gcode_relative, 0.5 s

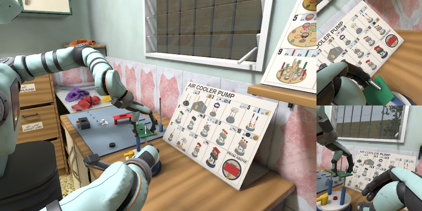R 379 -345 163, 13 74 -66, 90 19 39, 12, tips 13 27 104, 18 52 106, 4 52 105. L 461 -190 161, 1 -12 -99, -100 6 -2, 43, tips 12 -11 104, 18 -66 105, 3 -67 105. Base. Camera 203 -765 464, 45 83 -32, 88 -48 -1

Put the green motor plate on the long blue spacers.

T1 G91 G1 X0.0 Y0.0 Z0.0 A0.0 B0.0 C0.0 S11.9
T2 G91 G1 X0.2 Y-0.4 Z-27.0 A0.0 B0.0 C0.0 S28.3
